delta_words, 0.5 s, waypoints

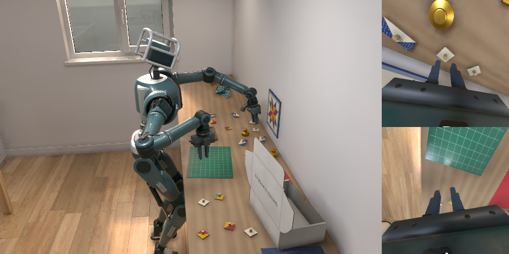R 36 862 1444, 1 100 -1, 90 -1 44, 25. L 399 955 2026, 19 98 7, -32 0 95, 25. Base. Camera 1026, -1 44 90, 100 3 0

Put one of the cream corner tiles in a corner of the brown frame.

R left 40 down 20 near 120 cw 17 L left 1 away 1 tipaway 0 B500500500
